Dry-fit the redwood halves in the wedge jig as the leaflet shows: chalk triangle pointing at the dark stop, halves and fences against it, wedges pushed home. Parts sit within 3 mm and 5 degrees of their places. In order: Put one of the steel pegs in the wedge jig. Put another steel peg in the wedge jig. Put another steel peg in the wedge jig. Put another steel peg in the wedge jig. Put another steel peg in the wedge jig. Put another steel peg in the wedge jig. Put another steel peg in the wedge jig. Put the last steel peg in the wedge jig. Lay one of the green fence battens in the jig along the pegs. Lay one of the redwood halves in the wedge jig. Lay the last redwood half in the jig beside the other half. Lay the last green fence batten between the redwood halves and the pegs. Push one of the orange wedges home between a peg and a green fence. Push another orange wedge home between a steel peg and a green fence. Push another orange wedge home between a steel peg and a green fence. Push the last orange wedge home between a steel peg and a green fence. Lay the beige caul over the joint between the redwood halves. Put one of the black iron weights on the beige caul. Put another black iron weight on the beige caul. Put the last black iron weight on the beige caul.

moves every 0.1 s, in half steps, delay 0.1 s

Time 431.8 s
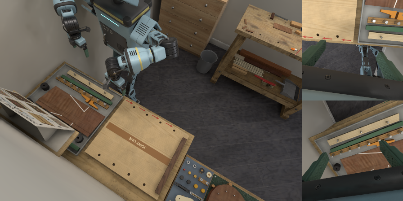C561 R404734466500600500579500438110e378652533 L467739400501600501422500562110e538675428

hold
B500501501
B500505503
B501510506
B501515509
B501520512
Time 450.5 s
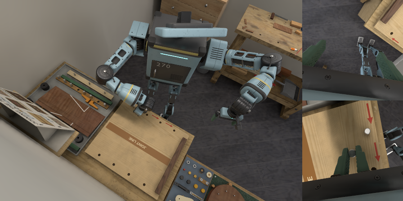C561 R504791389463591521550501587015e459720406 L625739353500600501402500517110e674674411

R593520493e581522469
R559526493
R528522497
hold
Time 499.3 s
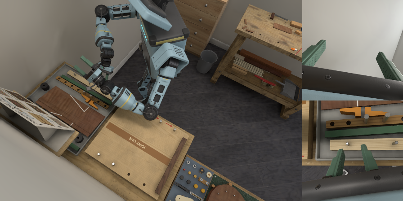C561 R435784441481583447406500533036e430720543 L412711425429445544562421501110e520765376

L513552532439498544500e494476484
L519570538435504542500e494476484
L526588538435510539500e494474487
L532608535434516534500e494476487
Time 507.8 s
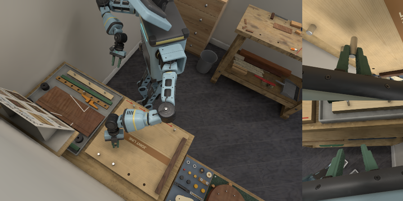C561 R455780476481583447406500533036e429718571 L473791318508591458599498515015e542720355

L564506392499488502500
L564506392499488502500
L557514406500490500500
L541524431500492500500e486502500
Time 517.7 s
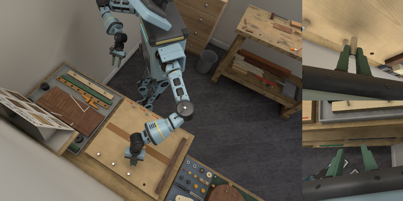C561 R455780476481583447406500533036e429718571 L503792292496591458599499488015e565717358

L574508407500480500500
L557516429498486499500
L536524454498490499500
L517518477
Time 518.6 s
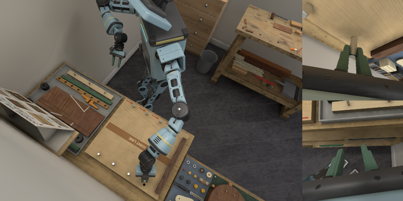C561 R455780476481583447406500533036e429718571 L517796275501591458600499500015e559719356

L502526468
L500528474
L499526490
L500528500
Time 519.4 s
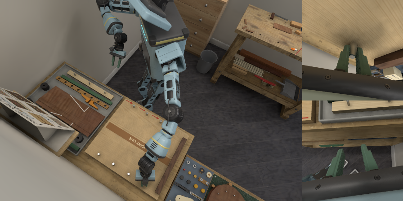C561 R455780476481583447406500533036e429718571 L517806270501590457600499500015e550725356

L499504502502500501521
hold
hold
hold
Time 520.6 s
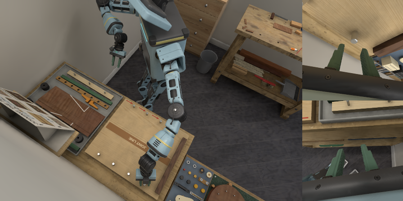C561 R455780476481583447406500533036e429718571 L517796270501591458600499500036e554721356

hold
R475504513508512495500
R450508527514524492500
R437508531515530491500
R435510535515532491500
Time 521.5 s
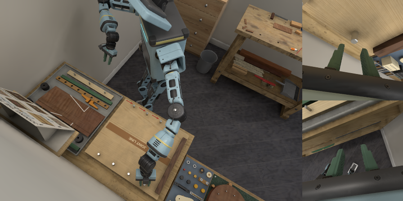C561 R433783487471590467425500566036e431716579 L517796270501591458600499500036e554721356

R445506538490532512500
R452504534490528512500
R471502519493516507500
hold
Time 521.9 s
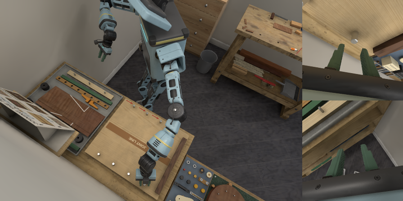C561 R422785495458585469441501581036e433719587 L517796270501591458600499500036e554721356

hold
hold
R500500500
hold
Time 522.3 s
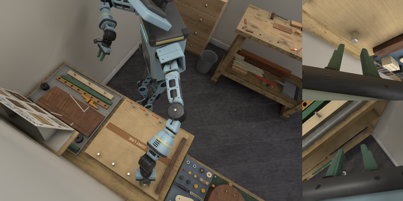C561 R421784495457585468441500581036e433719587 L517796270501591458600499500036e554721356

R500496500 L500498500
Re491504499 L500496500e506502499
Re484512499 Le510506499
R500500500e478522500 Le511512498
Re478520500 Le514514500
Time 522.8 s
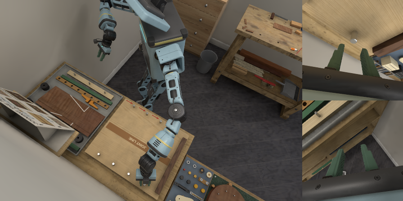C561 R422785495458585469441501581036e430721587 L517796271501591458600499500036e556722355

Re477526499 Le513520501
Re477528499 Le513524501
Re478528498 Le512528503
R500496500e481528497 Le511532502
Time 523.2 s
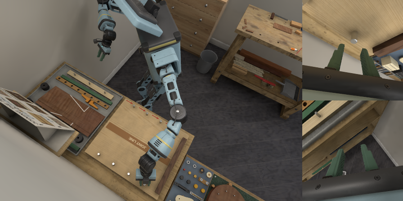C561 R421784495457585468441501581036e425728587 L517796270501591458600499500036e558728356

R500498500e482528498 L500498500e510532504
Re485526498 L500500500e508532503
R500502500e488524497 Le505530503
Re490520496 L501500498e503526502
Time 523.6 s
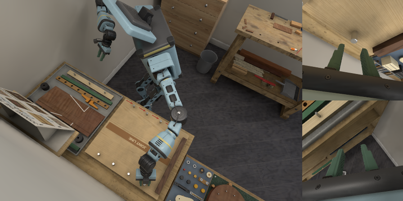C561 R421784495457585468441500581036e421734586 L517796271501591458600499500036e560735356

Re492516497 L500502500e502522501
Re495512497 L500502500e502518501
R500504500 Le500512500
L500502500
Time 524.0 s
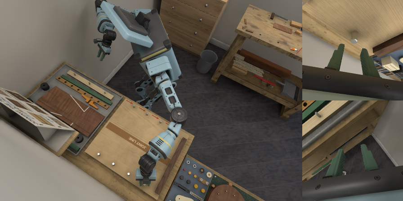C561 R421784495457585469441500581036e420736586 L517796270500591458600500500036e560739357

R500502500
hold
hold
hold
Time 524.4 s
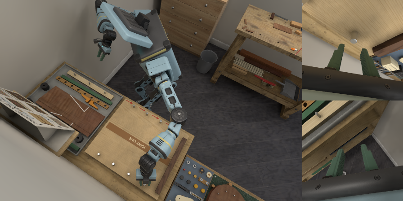C561 R421784495457585469441500581036e420737586 L517796270500591458600500500036e560739357

L502486523
L505470548
L509458565
L507456571
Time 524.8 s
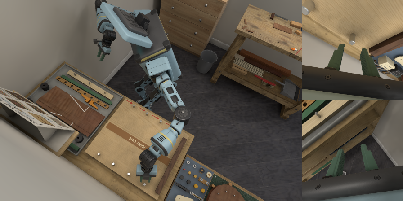C561 R421784495457585469441500581036e420737586 L518790279500591458600500500036e568735360

L506462565
L504470550e532492520
L502484527501500498500
hold
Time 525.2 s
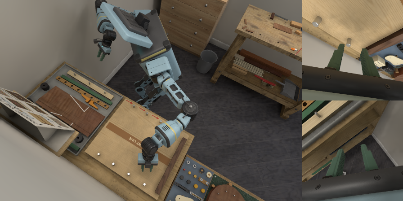C561 R421784496457585469441500581036e420737586 L518783290501591458600499500036e576733365

L500500500
hold
B500500499
B502502490
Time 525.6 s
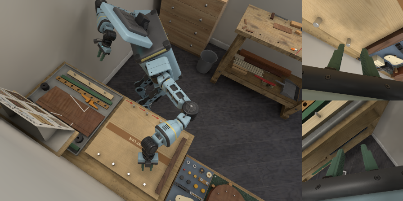C561 R421784496457585469442500581036e420737586 L518783290501591458600499500036e575733365

L500502500 B505506473
B508510456
R498502496 B511512445
B512513440
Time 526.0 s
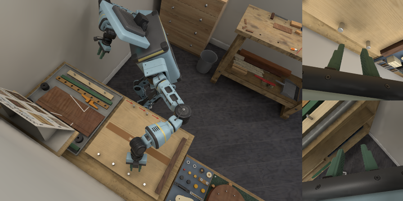C561 R420784504453585474452500588036e429737594 L491784289496591458599499488036e557733356

B511513442
B509510452
B506507467
B503503485
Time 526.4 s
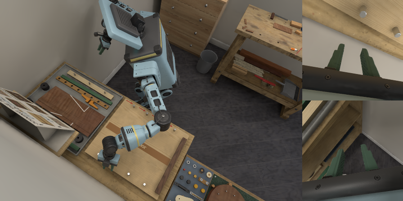C561 R418785514450585481465500594036e441737602 L457784291490591459596499474036e532733348

hold
hold
hold
hold
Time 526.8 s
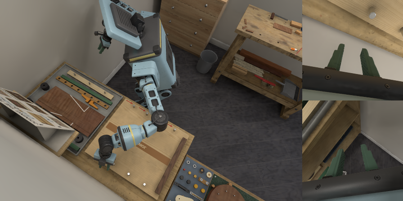C561 R418784515450585481465500594036e441737602 L457783291490591459596499473036e532733348

hold
hold
hold
L487502532498512503497
L470506566498526506497
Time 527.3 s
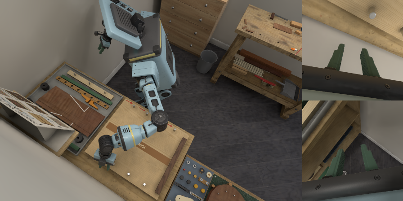C561 R418784515450585481465500594036e441737602 L456783292489591459596499472035e533732348

L457506594497536508500
L451506611496542510500e525502509
L448510619495544511500e522508507
L446510618497544512500e512508503
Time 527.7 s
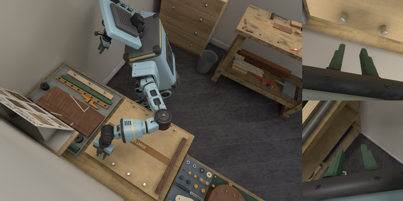C561 R418785515450585481465500594036e441737602 L447785314472588462584504446033e538732350

L442510617498546511500e497508498
L437510617495548511500
L431510612495550511500
L421512606497554512500
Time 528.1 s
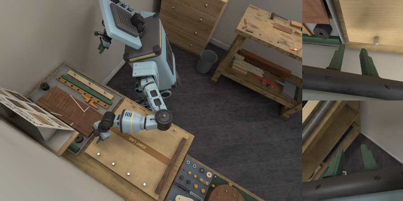C561 R418784515450585481466500594036e441737602 L433787339453584473560508420033e535734349

L410516597496556514500
L402518587496556514500
L393518572496556514500
L386518560496556514500
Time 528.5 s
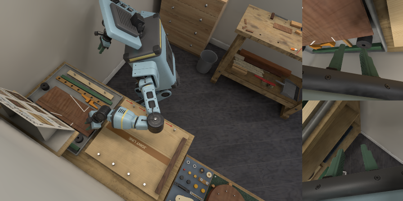C561 R418784515450585481465500594036e441737602 L413791360438578494520509402033e519738344

L381520545494554513500
L383520535495552511500
L404516524498542511500
L428512516498530511500
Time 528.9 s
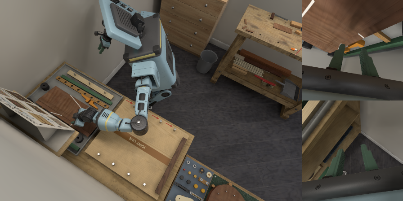C561 R418784515450585481466500594036e441737602 L388796370433572518480506402033e497745344

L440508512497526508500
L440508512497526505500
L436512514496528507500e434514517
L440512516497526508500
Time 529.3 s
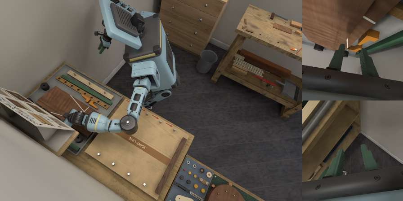C561 R418784515450585481465500594036e441737602 L374798373435569531459503409033e484749347

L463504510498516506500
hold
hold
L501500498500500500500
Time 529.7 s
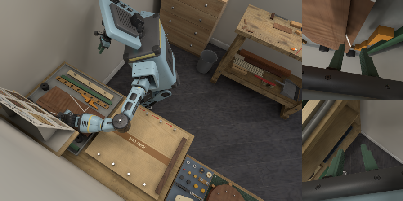C561 R418784515450585481465500594036e441737602 L368799375436567537450501413033e479750349

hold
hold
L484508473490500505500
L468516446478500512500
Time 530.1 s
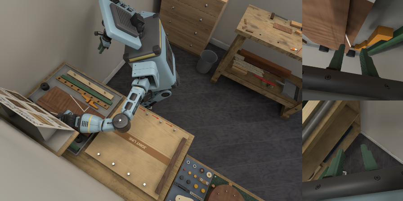C561 R418784515450585481465500594036e441737602 L367799374436567537450500413033e478751349

L458522433473500516500
L457524430471500515500
L461522435478500512500
L466518445487498509500
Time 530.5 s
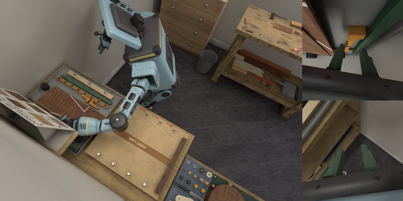C561 R418784515450585481466500594036e441737602 L358804360429566524451477416033e472754352

L481518467505498496500
L493512488522500488500
L498514499530500483500
L501516503528500482500
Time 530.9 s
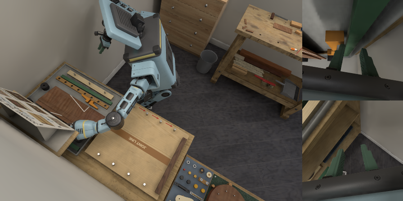C561 R418784515450585481465500594036e441737602 L355807353432567531450489414033e465758357

L501524503519500486500
L502532501510500492492
L503534499503500495500
L500532496499500494467
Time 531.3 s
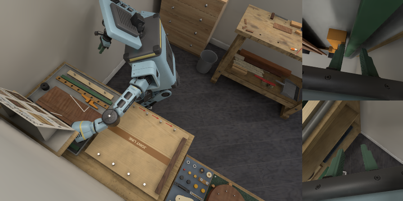C561 R419784515450584481465500594036e441737602 L355808354435566538450501413026e461759360

hold
hold
hold
L503524499493500496500
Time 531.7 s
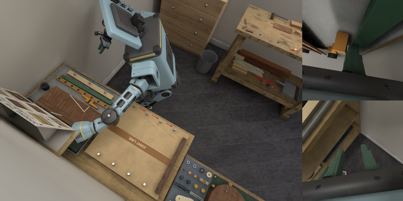C561 R418785515450585481465500594036e441737602 L354809353435566538450502413000e460760360

L503510499486500500500
L501494498478500505500
L498482499474500512500
L499468502470500517500
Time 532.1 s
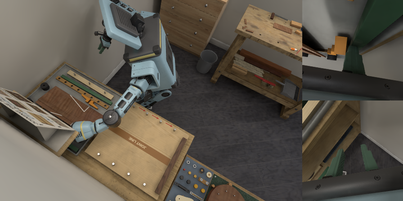C561 R418785515450585481465500594036e441737602 L354808353433567531451490414000e465758356

L506468509474500514500
L514470523482500510500
L529480552501500498500
L547486579519500489500
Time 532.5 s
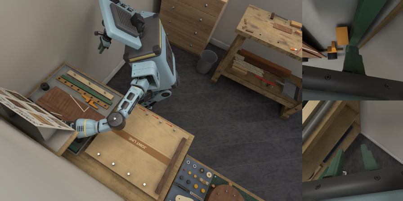C561 R418784515450585481465500594036e441737602 L356801357427565520452472417000e473753352

L555486592529500485500
L558486587530500483500
L573488553524502485500
L588490514518502490500
